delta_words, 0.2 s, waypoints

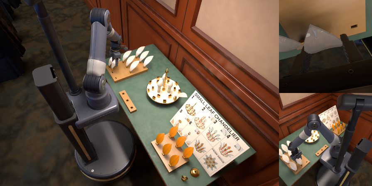R -194 997 1130, -12 99 -7, 47 0 -88, 55. Base. Camera 1096, 1 78 63, 100 -1 0

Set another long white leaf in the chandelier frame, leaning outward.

R right 7 up 38 cw 1 close 25 B500500500
